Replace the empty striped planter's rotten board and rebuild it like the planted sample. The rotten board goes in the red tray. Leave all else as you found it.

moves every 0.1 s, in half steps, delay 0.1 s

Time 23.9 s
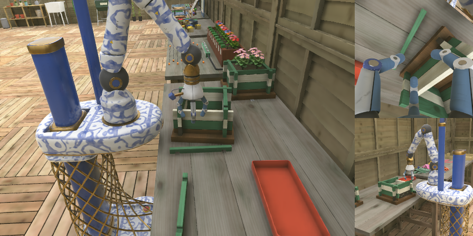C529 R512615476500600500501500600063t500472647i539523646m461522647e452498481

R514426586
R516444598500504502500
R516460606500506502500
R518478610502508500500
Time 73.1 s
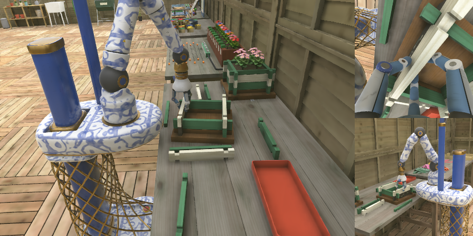C529 R501636523500600500599500486031t500487648i524516647m475516647e462505505

Rt500513494i495491498m506490498
Rt500514493i496489497m505488497
R500496500t500516492i495489497
R500484500
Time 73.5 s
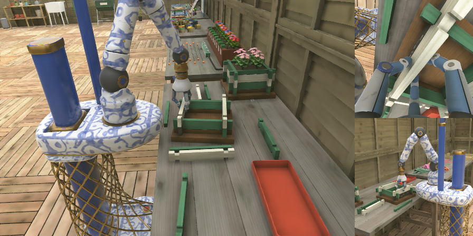C529 R501635523500600500599500486028t500488648i522515647m477516647e462504505

R500468500
R500458502
R502454508
R505456530498498502500
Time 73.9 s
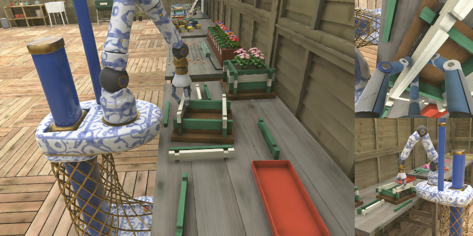C529 R501628524500600500599500486028t500488648i522515647m477515647e457502500

R507456556498496502500
R512462584500494500500
R514470600e499514544
R514480610500494500500
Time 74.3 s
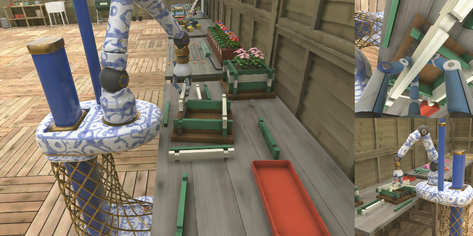C529 R504619542500600499599500489028t500488648i522515647m477515647e455503504

R514488614500492500500
R516498614502494500500
R516506614502494500500
R514516614502494500500
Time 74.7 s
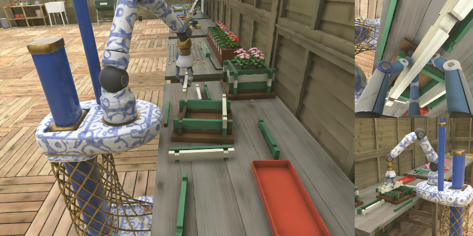C529 R506619563499600499600501493028t500488648i522515647m477515647e459510518

R514524612502494500500
R514538606502494498500
R514552600502494498500
R514568590502494500500
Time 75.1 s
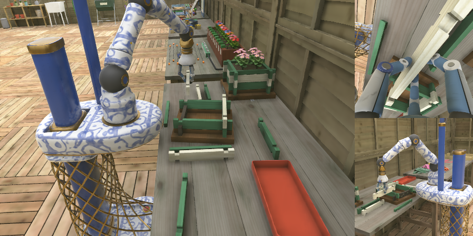C529 R509628588500600499600500498028t500488648i522515647m477515647e464522533

R511580578502494500500
R509588556
R507592538
R506580520
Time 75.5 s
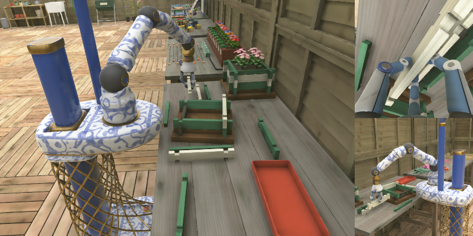C529 R511646599499600499600501501028t500488648i522515647m477515647e469539544

R504564508
R500544500
R500528500
R500514498
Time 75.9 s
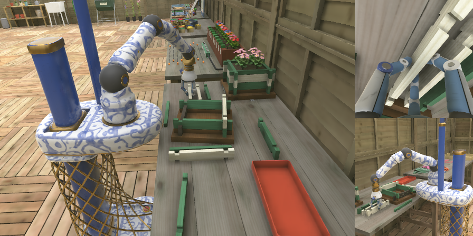C529 R511654599500600499600500500028t500488648i522515647m477515647e471545547

hold
hold
hold
Rt500495499i506504500m494504500
Ri506503500m494503500
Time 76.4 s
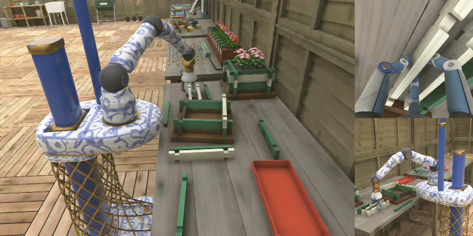C529 R511655599500600500600500500029t500487648i522516647m477516647e471546547

Rt500495499
Rt500495499i507503500m493504500
R500500500t500495499i507503500m493503500
Rt500493500i507503500m493503500
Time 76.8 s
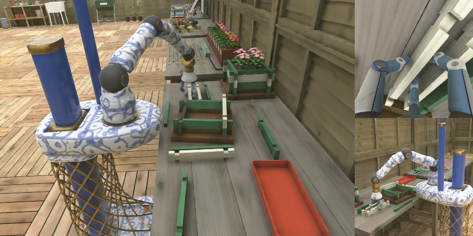C529 R511655599500600500600500500046t500480646i530520647m468520647e471546547

Rt500492500i507503499m493502499
Rt500493500i506502499m495502499
hold
Rt500498500i503501500
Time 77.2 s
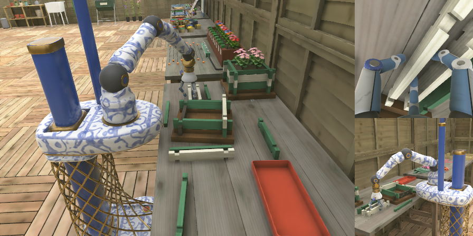C529 R511655599500600500600500500061t500472646i538522646m462522647e471546547

hold
hold
R500482500
R502466498
R504460492
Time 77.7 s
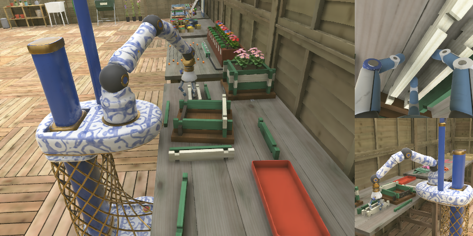C529 R511650599500600500600500500062t500472646i539523646m461523647e470544546

R508464482
R517464462
R529462441500502500500
R539462421500504500500
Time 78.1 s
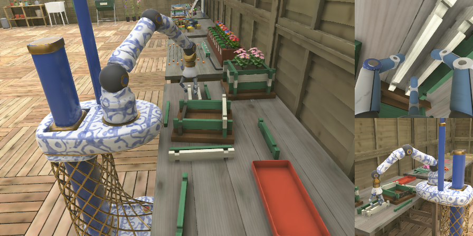C529 R515644592500600500600500500062t500472646i539523646m461523647e471536541

R544462409500506500500e511452456
R548462401
R548464399498506500500
R548466399498506500500
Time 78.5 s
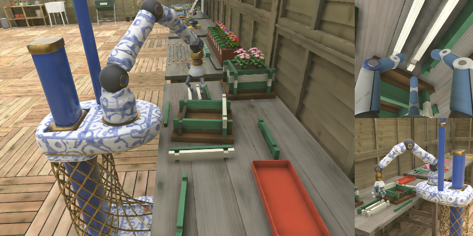C529 R525636572500600501600500496062t500472646i539523646m461523647e474526531

R548470399498506502500
R548470399
R550472397500504500500
R550472399500506500500
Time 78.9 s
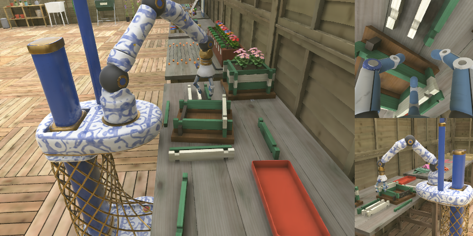C529 R535630551500600501600500493062t500472646i539523646m461523647e478519519

R548474399498506500500
R548478397498506500500
R548480399
R544486407500504500500
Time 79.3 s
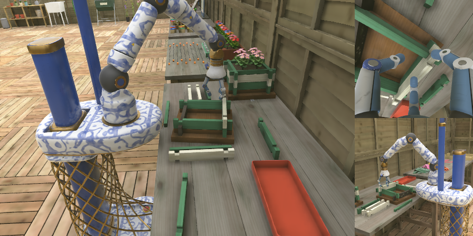C529 R545625530500600500599500489062t500472646i539523646m461523647e482516509

R539492421500504500500
R529502443498504500500
R519508462
R508508482
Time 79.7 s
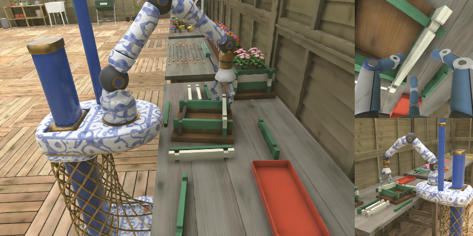C529 R551625517500600500599500487062t500472646i539523646m461523647e486517505

hold
R500500500
hold
R500502500
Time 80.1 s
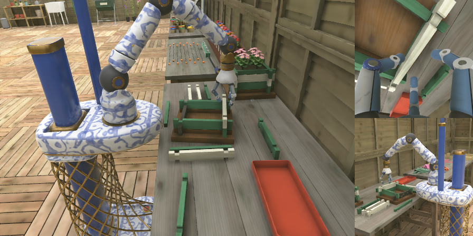C529 R552626516500600500599500487062t500472646i539523646m461523647e486517504

R498512502502502500500
R496524502
R496534500
R496538500
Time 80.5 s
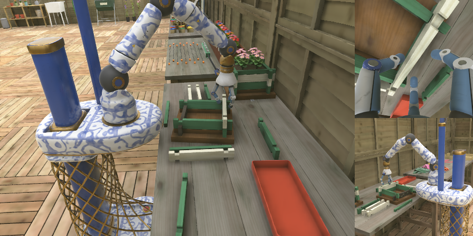C529 R551630517500600501599500486062t500472646i539523646m461523647e488519505

R496534500
R494524500
R494514500
hold
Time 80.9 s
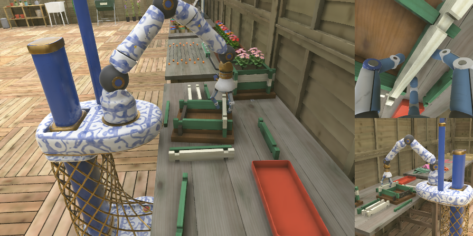C529 R550636517500600501599500486062t500472646i539523646m461523647e489521506

R500500500
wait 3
Rt500505502i495496501m506496501
hold
Rt500505502i494496501
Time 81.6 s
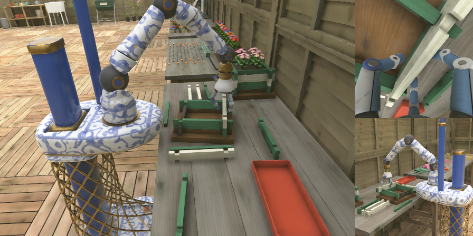C529 R550636517500600501599500486058t500474647i537521647m464521647e489521506

Rt500506501i493497500m507496500
Rt500507500i493496500m507496500
Rt500508499i493496499m507496499
Rt500510498i493496499m507495499
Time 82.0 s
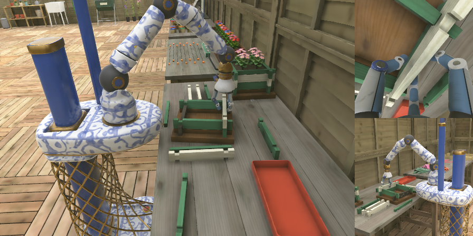C529 R550636517500600501599500486042t500481649i530517647m471517647e489521506

Ri493496499m507494498
Ri494495499m507494498
Rt500508497i495494499m506493498
Rt500511496i495492499m505491498
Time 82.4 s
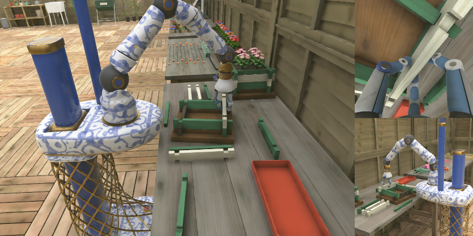C529 R550636517500600501599500486031t500486648i524516647m476516647e490521506

Rt500513494i496491498m504490498
R500498500t500514493i496490498m504489498
R500486500e490494506
R500470500
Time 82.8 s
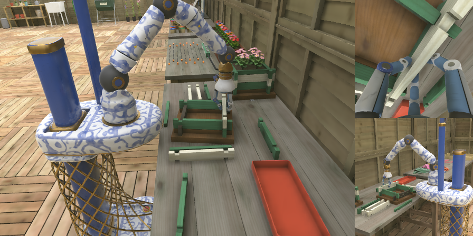C529 R550635517500600501599500486029t500487648i523515647m477515647e489520506

R500458500t500505498i500497499m500496499
R502452498t500507496i500495498m500495498
R508448490t500510495i501494498m500493498
R516446482498498500500t500513493i500492498m500492498
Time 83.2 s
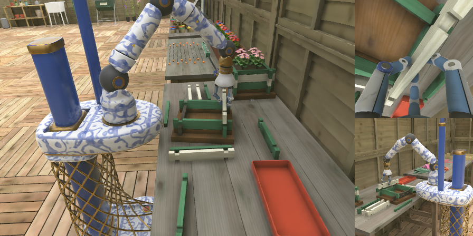C529 R551627516500600501599500486030t500487648i523515647m477515647e485517505

R529462469500496500500t500516492i500491498m501491498
R541484457500494500500i498490498m502490498
R555512445500492500500
R561534437500492500500
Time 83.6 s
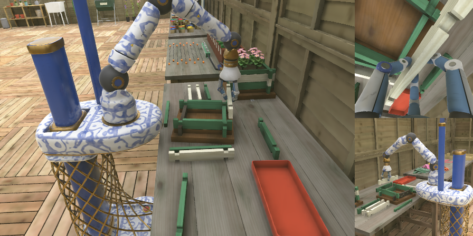C529 R558621509500600501599500489029t500487647i523515646m477515646e489519501

R563550435500492500500
R561562435500492498500
R557570441500490498500
R553574445500492498500
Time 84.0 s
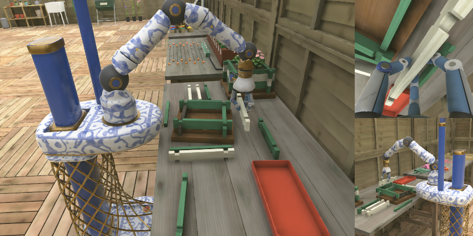C529 R571632496500600501600500495029t500487647i523515646m477515646e502530495

R547576451500494498500
R539574459500494498500
R525564474
R514552486
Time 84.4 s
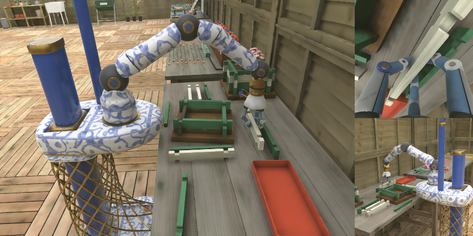C529 R580647486499600501600501500029t500487647i523515646m477515647e512544490

R504536496
R502524498
R500512500
hold
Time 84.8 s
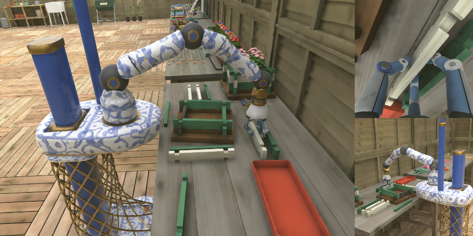C529 R581655485500600501600500500029t500487647i523515646m477515646e514547490

hold
hold
Rt500495499i506503500m494503500
hold
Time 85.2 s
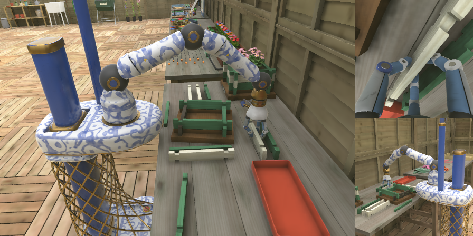C529 R581655485500600500600500500030t500487647i524515646m476515646e514547490

Rt500495499m494503500
Rt500495499i506504500m494504500
Rt500494499i507504500m493504500
Rt500492500i507503500m493503500
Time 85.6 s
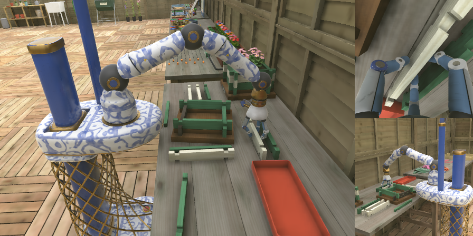C529 R581655485500600501600500500047t500480646i532520646m468520647e513547490

Rt500491501i507503500m493503500
Rt500494501i505502500m495502500
hold
hold
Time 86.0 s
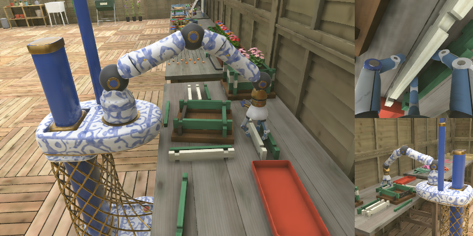C529 R581655485500600501600500500062t500472647i538523646m462523647e513547490

hold
R500484500
R498464500500498500500
R492444500500494500500
R486430500500490500500
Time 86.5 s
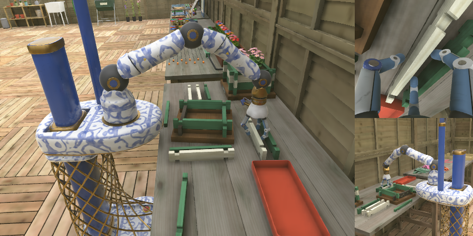C529 R581650485500600501600500501062t500472647i538523646m462523647e511543489

R470430505500480502500
R454436507500470502500
R444448507498464500500
R442460505498462500500
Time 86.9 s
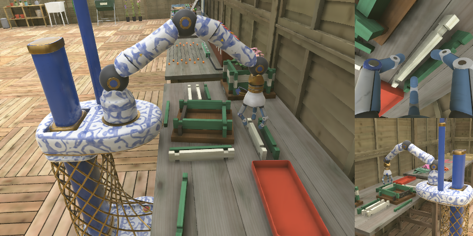C529 R572635486501600500598499521062t500472647i538523646m462523647e503529489

R442470507500462502500
R444476507500462502500
R444482507500462502500
R442484507500462502500e462464499
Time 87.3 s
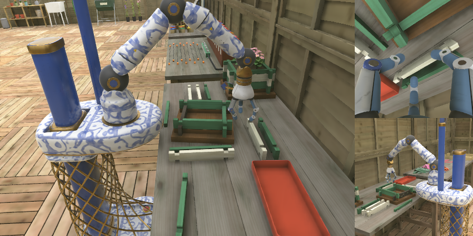C529 R560630488501600500588499547062t500472647i538523646m462523647e494519487

R442486507500462502500
R442490507500462502500
R442492507500462502500
R444492505500462502500
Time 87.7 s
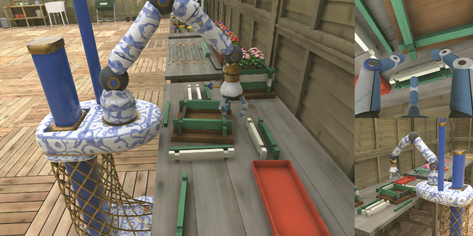C529 R549628489501600500574499567062t500472647i538523646m462523647e486512486

R442494507498462502500
R444498507500462500500
R444500507500462500500
R442502505500462502500
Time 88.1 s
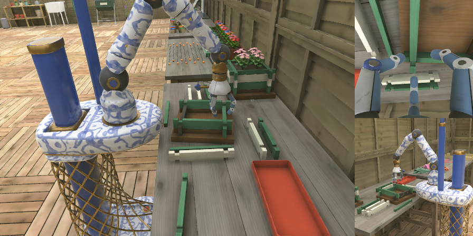C529 R537627490501600500552500585062t500472647i538523646m462523647e478507484

R442504507500462502500
R444506507500464502500
R452508505500468502500
R458512505500472502500
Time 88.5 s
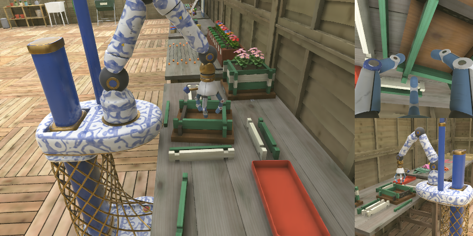C529 R525628492500600500528500596062t500472647i538523646m462523647e472504483

R468516505500478500500
R478518502500486500500
hold
R498504500
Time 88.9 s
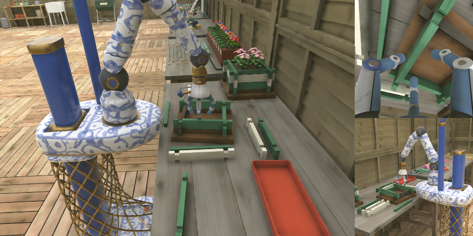C529 R520632492500600500514500599062t500472647i538523646m462523647e472504483

hold
hold
R498512502
R496524502500498500500
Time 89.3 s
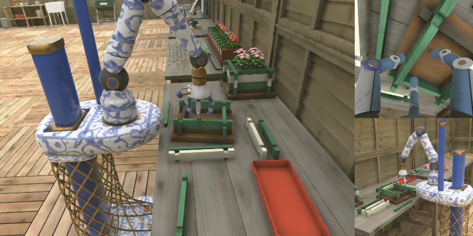C529 R519633492500600500514500599062t500472647i538523646m462523647e473504483

R498534502
R498538500
R498534496
R498526494
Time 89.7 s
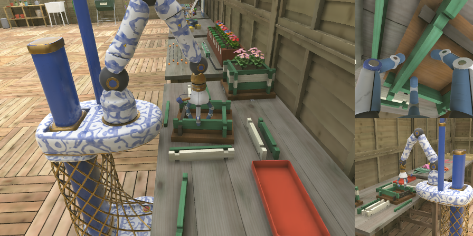C529 R519640492500600500513500599062t500472647i538523646m462523647e479507484

R500514496
R500504498
hold
hold
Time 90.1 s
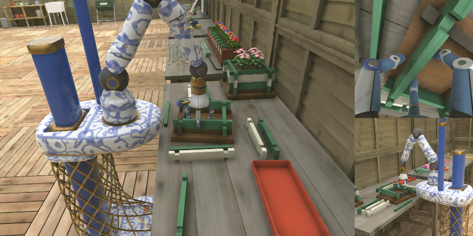C529 R519642492500600500513500599062t500472647i538523646m462523647e480508484

Rt500507501i494496500m507496500
R500500500t500505502i495496501m506496501
Rt500505502i495496501
Rt500506501i494497500m506496500
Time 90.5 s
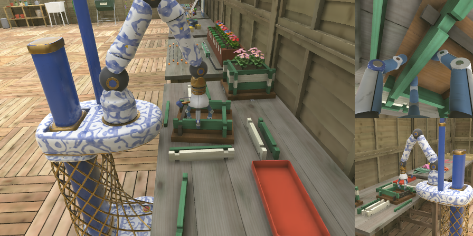C529 R519642492500600500513500599050t500477649i534519647m467519647e480508484

Rt500508500i493496500m506496500
Rt500509499i493496500m507496500
Rt500509498i494496500m507496500
Ri493496499m507496499
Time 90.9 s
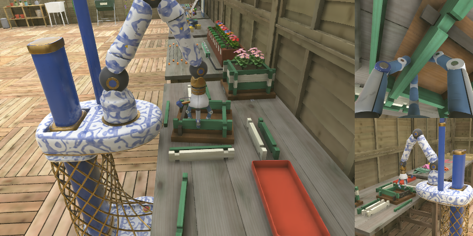C529 R519642492500600500513500599035t500485648i527516647m473516647e480508484

Rt500508497i493496498m507495498
Rt500512495i493494498m507493497
Rt500513494i493493498m507491497
Rt500514494i495491498m505490497
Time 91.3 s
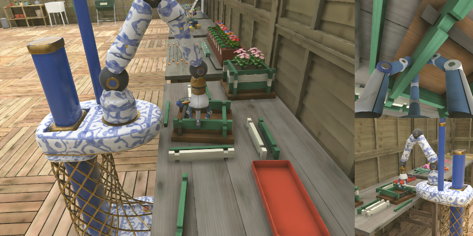C529 R519642492500600500513500599028t500487648i522516647m478515647e480508484

R500496500t500515493i496489498m504489497
R500484500t500515492
R500470500
R500464498
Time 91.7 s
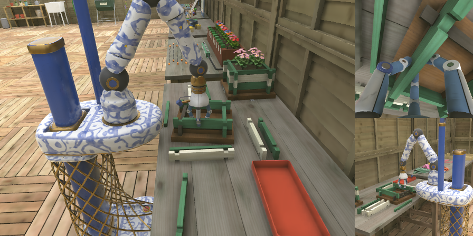C529 R519639492500600500513500599027t500487648i521515647m478515647e478507483

R500462494
R500466478
R497472456500498500500
R495480432500494502500
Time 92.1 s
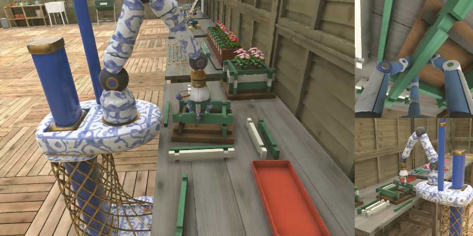C529 R519631485500600500512500599027t500487648i521515647m478515647e471504481

R494488412500492502500
R494496400500492500500
R492504394500492500500
R492514394498492500500
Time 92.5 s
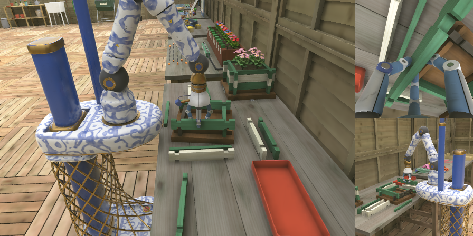C529 R517631467500600501507499600027t500487648i521515647m478515647e470503472

R492524396498492500500
R494536400498492500500
R492550406500492500500e539530449
R495562424500494500500
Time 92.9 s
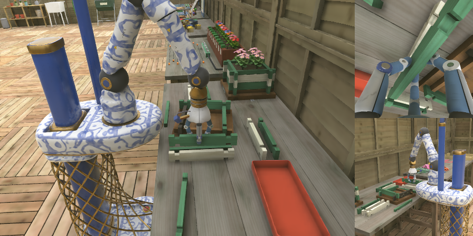C529 R516638447500600501501499600027t500487648i521515647m478515647e476507462

R495568444498496500500
R497562470498496498500
R498552488498498498500
R500536498
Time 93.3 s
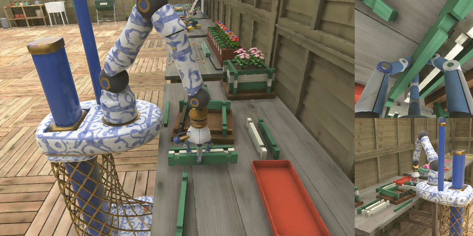C529 R515651438500600500499500600027t500487648i521515647m478515647e484515453

R500524500
R500512500
hold
hold
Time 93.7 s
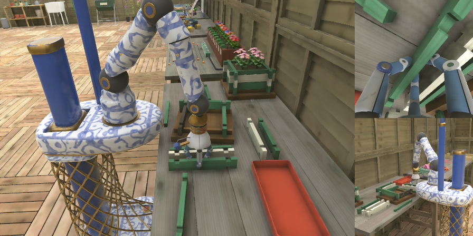C529 R515655438500600500499500600027t500487648i521515647m478515647e487518452

hold
Rt500495499i506503500m494503500
Ri505503500m495503500
Rt500495498i505503499m495503499
Rt500495499i506503500m494503500
